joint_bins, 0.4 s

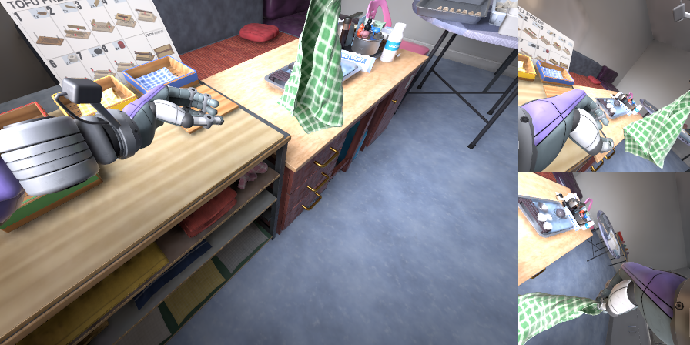R joints 157 -7 -116 38 82 -116 59, 604 -102 377, -30 -41 -86, 72 -69 7, 0, tips 17 46 123, 22 54 127, 5 43 123, -12 47 122. L joints 95 68 -71 135 18 -37 140, 524 80 206, 30 -88 -37, -95 -32 0, 24, tips 15 -27 125, 21 -66 125, 4 -66 125, -13 -67 121. Torso joints 299. Base. Head 0 50. Camera 196 0 436, 64 0 -77, 0 -100 0

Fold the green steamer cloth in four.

128 128 128 128 128 128 128 0 128 128 128 128 128 128 128 128 128 128 128 128 128 128 128 128 128 128 128 63 128 128 128 128 128 128 128 128 128 128 128 128 128 128 128 128 128 128
